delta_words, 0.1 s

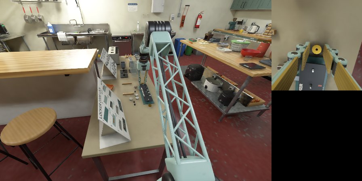R 74 650 1051, 0 100 -1, 99 0 14, 39. Base. Head -31 36. Camera 680, 0 59 81, 100 0 0

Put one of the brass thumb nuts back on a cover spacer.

R down 3 tipaway 0 B500500500
